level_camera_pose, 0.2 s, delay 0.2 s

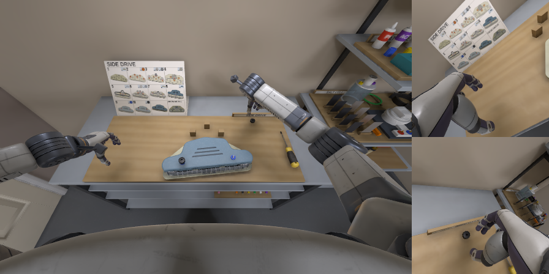R 237 539 554, -1 100 0, 75 1 66, 39, tips 15 20 124, 24 74 126, 6 74 125, -10 40 66, -22 39 59. L -372 520 298, 0 100 0, -1 0 -100, 77, tips 15 -1 124, 23 -92 126, 6 -93 125, -10 -40 66, -22 -39 60. Base. Head 0 54. Camera 675, 0 81 58, 100 0 0
R559635388499600500575501566039t500500500i500500500m500500500r500500500l500500500 L407630325500600500499500400077t500500500i500500500m500500500r500500500l500500500 B500500500 E500500

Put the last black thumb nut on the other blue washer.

R567647395500600500582499558039m500501500 Lm500499500l501500500 E499500
